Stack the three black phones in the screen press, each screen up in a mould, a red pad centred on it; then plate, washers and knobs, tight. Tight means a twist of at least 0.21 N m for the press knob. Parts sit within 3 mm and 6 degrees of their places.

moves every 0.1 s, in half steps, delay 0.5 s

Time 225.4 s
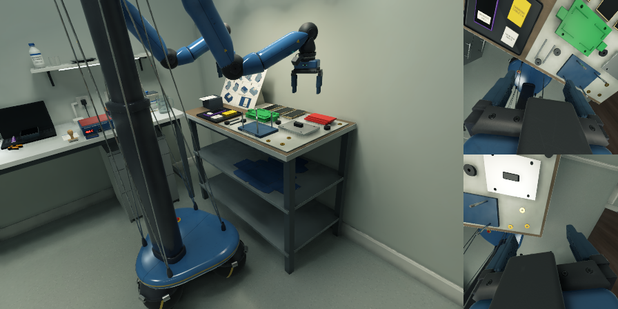C526 R574570528500600500584500445094e498534515 L490561619500600500584500445094e420526589

hold
B502497495
B506490482
B511480466
B516470451
B519463440
B520460434
B520460434
R496498497 B519463439
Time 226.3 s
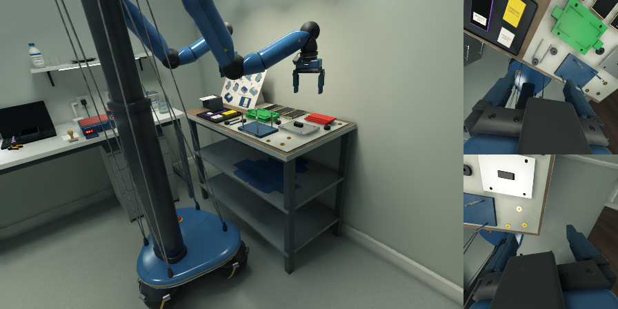C526 R576569522501600500581499442094e500534513 L495561616501600500582499442094e423526588

B516469448
B511478461
B506488477
hold
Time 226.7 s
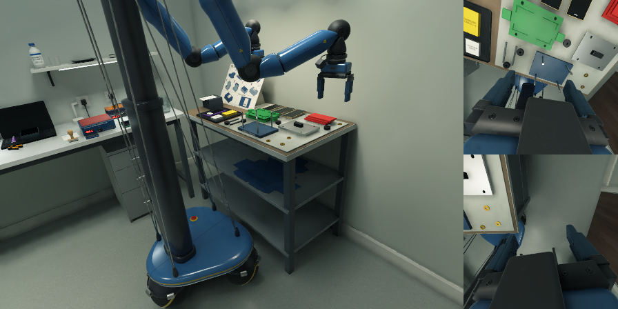C526 R593571488500600500569500428094e514534496 L531561596500600500569500428094e451526583

hold
hold
hold
hold
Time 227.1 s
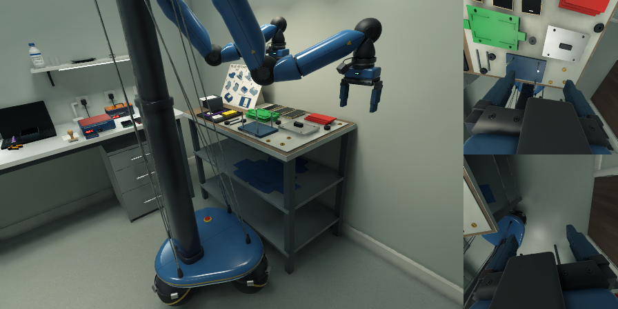C526 R600571460500600500558501419094e524534477 L554561575500600500558501419094e476526573

hold
hold
hold
hold
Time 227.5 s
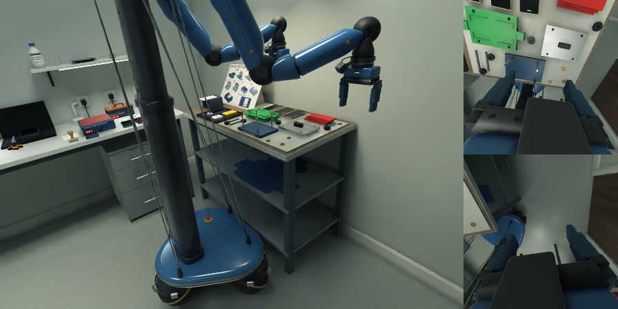C526 R598570460500600500558500419094e524534475 L553561576500600500558500419094e477526572

hold
R490502527500492500460 L489512521500512500460
R482510552500484500460 L480526539500526500460
R472516575500476500460 L471538558500538500460
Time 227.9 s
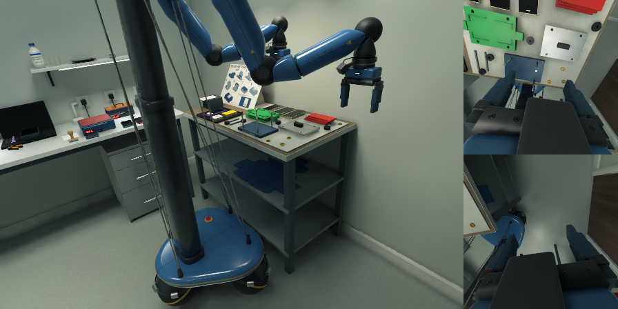C526 R599570459500600500558500418094e524534475 L554561575500600500558500418094e477526572

R465516592500470500500 L463546571500548500500
R462516601500468500462 L458550576500552500500
R462518601500468500500 L457550578500552500462
R464520600502468500500 L459550579500552500500
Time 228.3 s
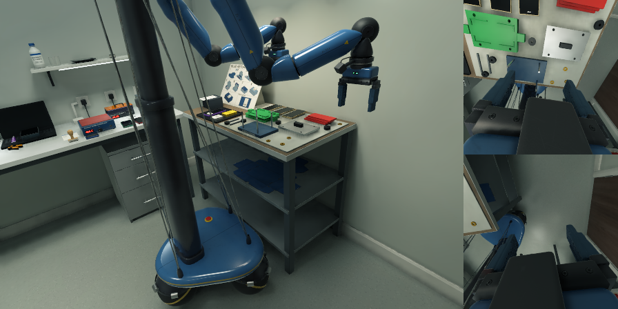C526 R598571463500600500561500421094e523535476 L552563578500600500553500415094e477527573

R464520600502468500500 L460552577500552500500
R464520600502468500500 L460552577502552498500
R464518600502468500500 L460550577502552498500
R464518600500468500500 L460550577500552500500
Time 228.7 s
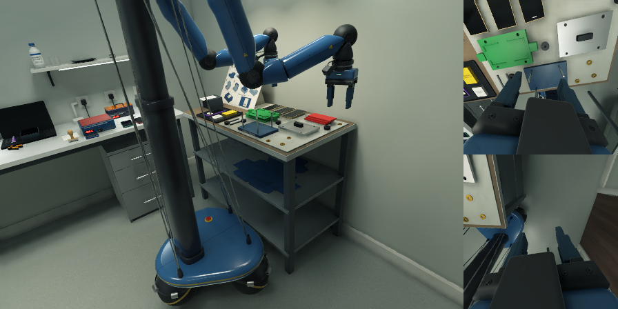C526 R591574484500600499577499436054e515538482 L544573593500600500519500402062e469531577

R464518600500466500500 L457552578500552500500
R464518600502468500500 L459550579502552500500
R464518600502468500500 L460550577502552500500
R464518600502468500500 L462548575502552500500
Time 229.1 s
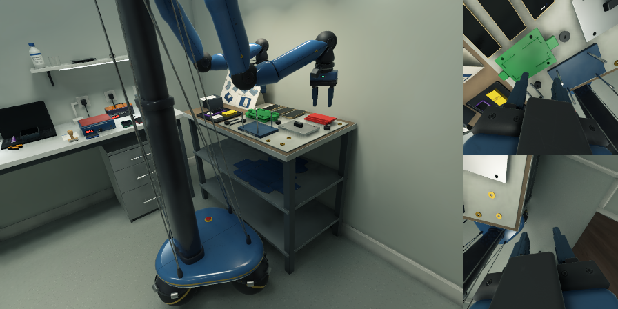C526 R583579506500600500590500457046e508539486 L535585611500600500480500402046e462534582

R466518600502468500500 L463544569502548500500
R466518600502468500500 L471534554500538500500
R464518600502468500500 L482524538500526500500
R464518600500468500500 L491512521
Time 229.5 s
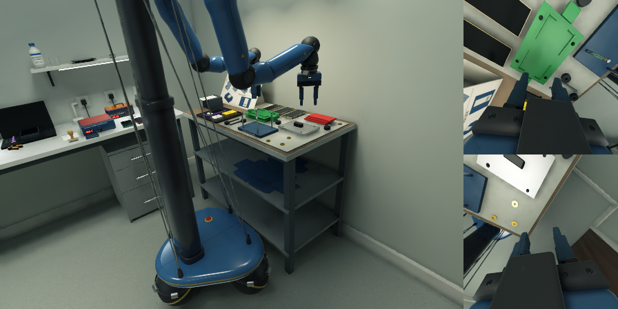C526 R575583528500600499598499481046e506539490 L527596628500600499444499417046e458534587

R466518602500468500500 L495502505502504500500
R464516600502468500500
R464518600502468500500
R467524598502468500500
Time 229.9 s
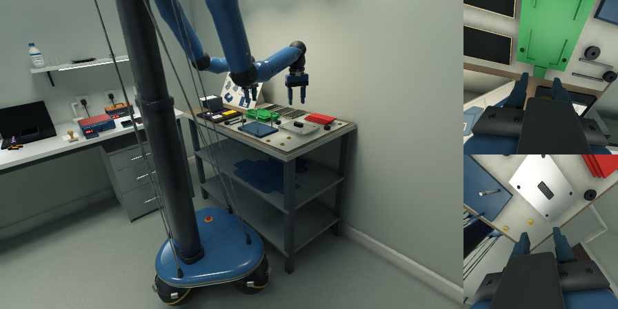C526 R567587550501600500600499506046e507538496 L520605642500600499420499439046e458533593

R467532594502470500500 L500500500
R470544588502472500500
R473552581502474500500
R478544561500480500500
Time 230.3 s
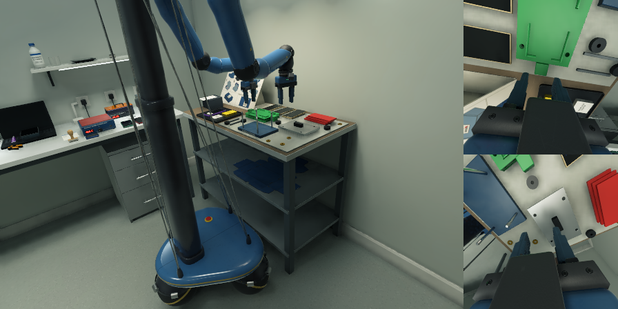C526 R559592572501600500595500530046e510535507 L519606643500600500418500443046e458532594

R486530540500488500500
R495514519502494500500
hold
hold
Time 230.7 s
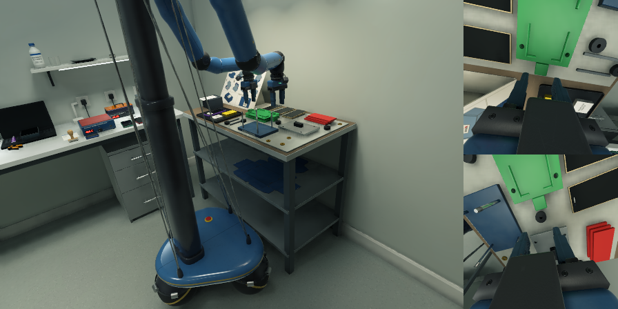C526 R552600592500600500586500551046e513529521 L519606643499600500418500442046e458532594

hold
R500500500
hold
R500504502 L500504500
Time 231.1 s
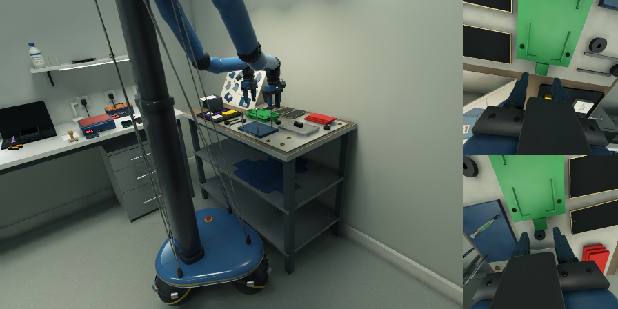C526 R549606600500600500581500558046e516522532 L519606643500600500418500442046e458532594

R500514500e500516500 L500516500e500516500
R500526500e500532498 L500528500e498532500
R500530498e500536498 L500528500e498534500
R500518500e500520500 L500518500e498522500
L500506500
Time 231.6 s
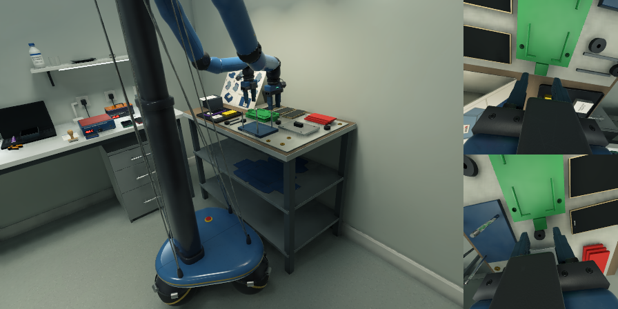C526 R550606600500600500582500558046e516522532 L519606643500600500418500442046e458532594

hold
hold
hold
hold
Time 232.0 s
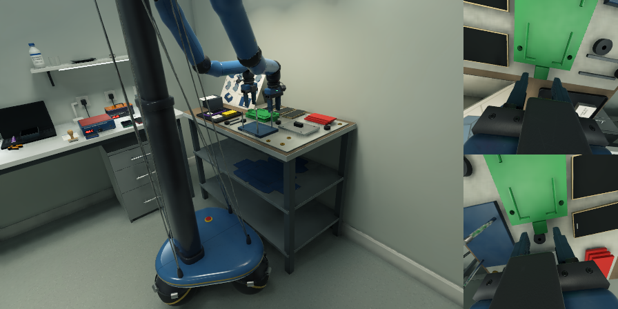C526 R550611600500600500582500558046e516527532 L519611643500600500418500442046e458537594

R500514500 L498514498
R498528498 L497526495
R496532497 L497530495
R498528498 L500526498
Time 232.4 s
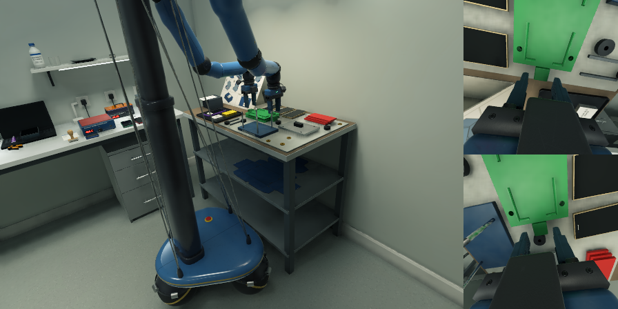C526 R549612600500600500582500558046e516528532 L519612643500600500418500442046e458538594

R500516500 L500516500
hold
hold
R500498500500500500472 L500498500500498500472
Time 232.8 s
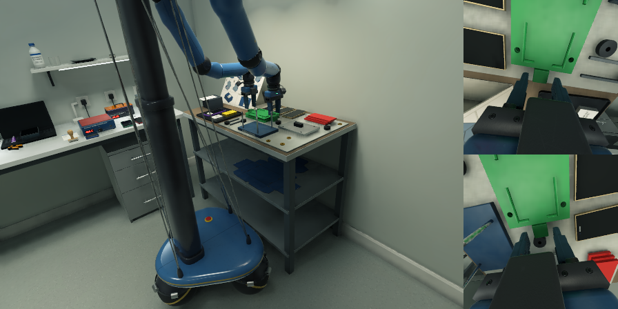C526 R549615600500600500582500558046e516527533 L518615643499600500418499442046e458538594

hold
hold
hold
hold
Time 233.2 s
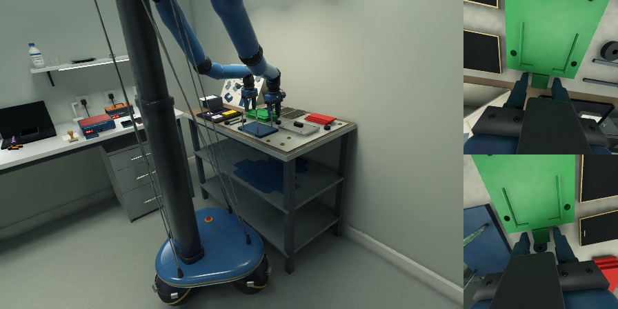C526 R549619600500600500582500558046e517525535 L518619643499600500418500442046e459538594

hold
L498500498
hold
R500500500500500500500
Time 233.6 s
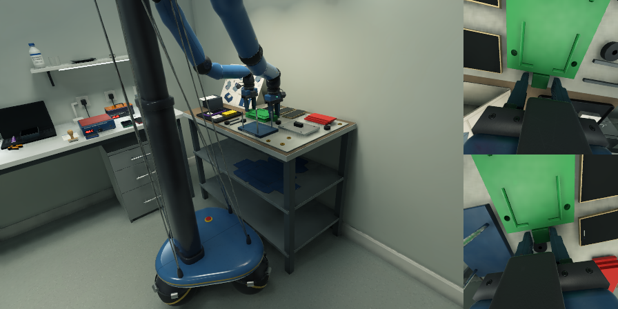C526 R549619600500600500582500558030e517525535 L518619643499600500419499442037e459538594

hold
L500500500500502500500
hold
R500496498 L500496498
R499474496 L499474494
R498448490 L498446490
R495420483 L495420483
R492404474 L494406475
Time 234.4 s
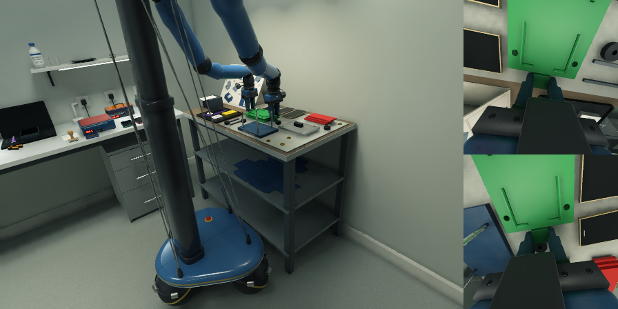C526 R549619600500600500581500558029e517525535 L518619643500600500419500441029e459538594

R490414462 L492414462
R488436448 L488436448
R485464425 L485466425498500500500
R480484406 L481486404
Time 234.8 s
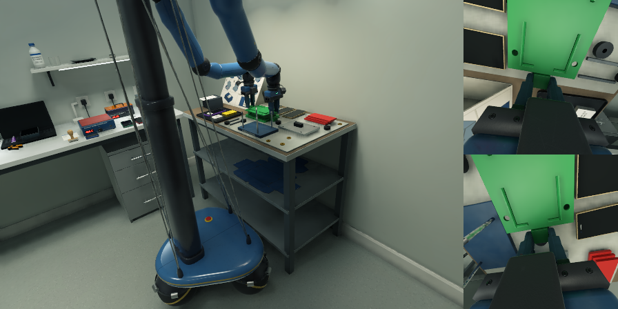C526 R549611598500600500581500558029e515529530 L518611641499600500419500441029e457539592

R476496395 L478496393
R476498393 L476500391
R476502395 L478504395498500500500
R479508404 L481510404
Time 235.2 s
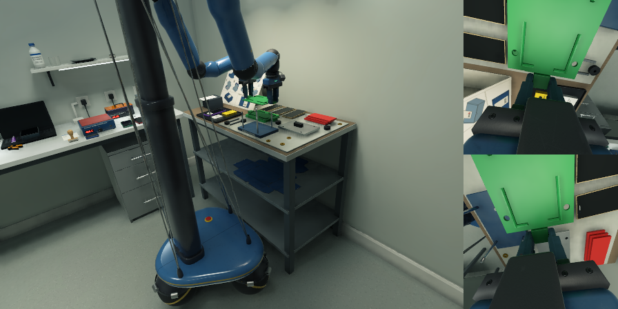C526 R547594589500600501581499558029e510536519 L516594632500600501419500442029e452542587

R483516429 L485518429
R489520454 L491522454
R495514479 L495514477
hold
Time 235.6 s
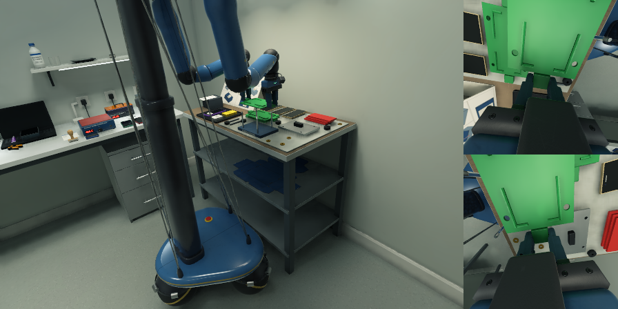C526 R542594566500600501581499558029e502544500 L511594609500600500419500441029e441545576

R500500500 L502500500
hold
R498500500 L500500500
R496506499 L496506497500498500500
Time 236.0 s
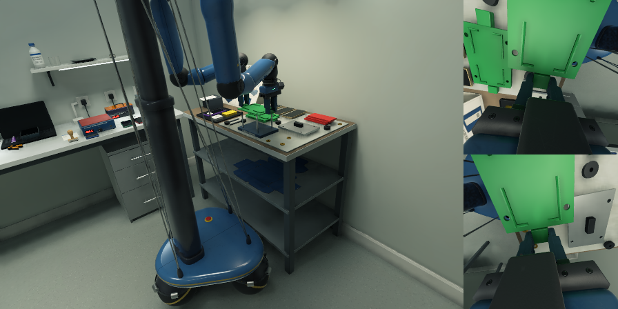C526 R539597553500600500581500558029e494546487 L508597596500600500419500441029e433546571

R494512497 L496512497
R496518497 L498518498
R498528500 L500526500
R498546500 L500546500
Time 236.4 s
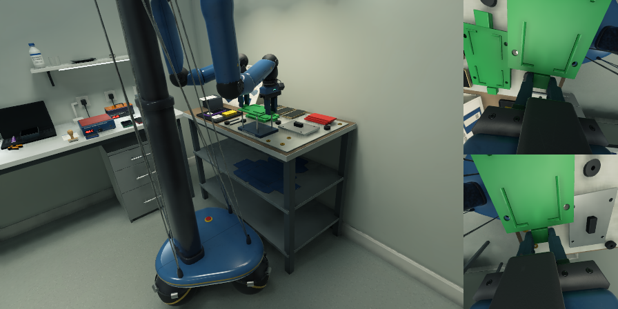C526 R539597552500600500581500558029e494546486 L508597595500600500419499442029e432546571

R498560500 L500560500
R498566500 L500566500
R498568500 L500566500
R500558500 L500556500
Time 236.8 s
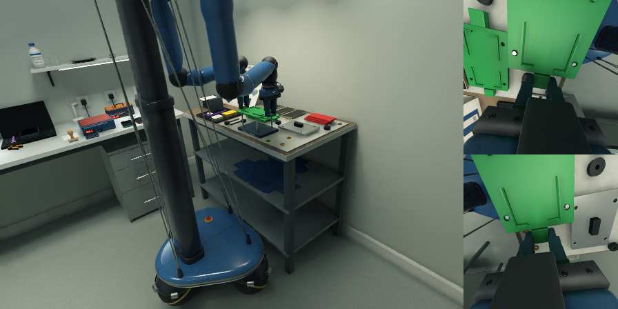C526 R538601552500600500581500558029e493546485 L507601595499600500419499441029e432546571

R500544500500500500513 L500542500500498500513
R498522500 L500522500
R498506500 L500506500
hold
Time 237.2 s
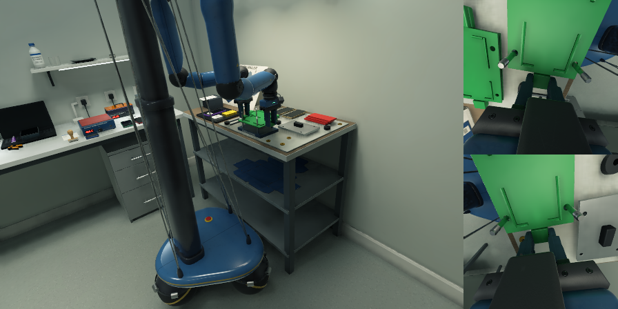C526 R538614552500600500581500558029e493546486 L507614595500600500419499441029e432546571

hold
L500500500500498498500
hold
hold
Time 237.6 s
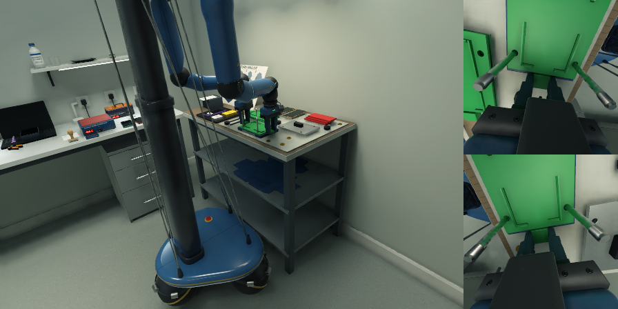C526 R538622552500600500581500558029e494546487 L507622595499600500419499441029e433546571

R508472503 L505474505500494500500
R521444509500500500532 L515446510500488500540
R542430519 L531426521500480500500
R563430526 L544418529500470502500
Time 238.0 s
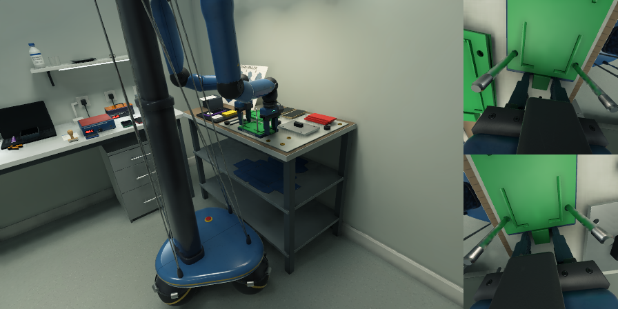C526 R538622552500600500581500558042e494546487 L507622595500600500420500441042e433546571

R580436533 L553416537500462502500
R587442538 L558420541500458500500
R589444538 L566430545500454500500
R589446538 L571442550500448500500
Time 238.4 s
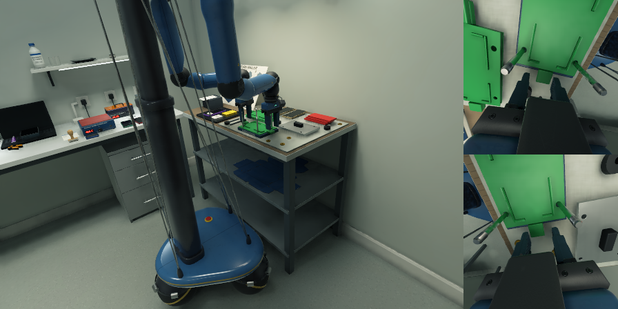C526 R541614553500600500581500558042e495546487 L509614596500600500424500436042e433546571

R589446538 L575452554500444500500
R589444538 L579458555500442500500
R590444536 L582460557500440500500
R587446538 L582462557500440500500
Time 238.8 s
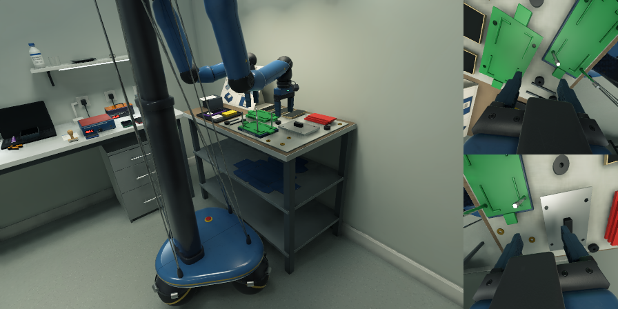C526 R559600560500600500581500558074e505544498 L522597604500600500446500416076e445545576

R587446538 L582462557500442500500
R589444538 L582462557500442500500
R588444536 L579462555500442500500
R582448535 L575464552502444498500
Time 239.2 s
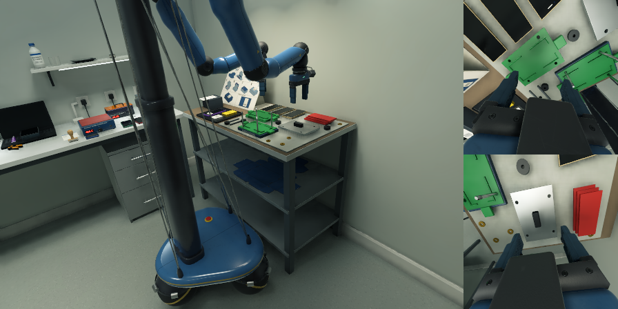C526 R578588569500600500581500558074e520537511 L539586616500600500486500401082e463538584

R564458528 L558470541502456498500
R544470519 L540480527500470500500
R521486509 L518490513500484500500
R506494501 L504494503
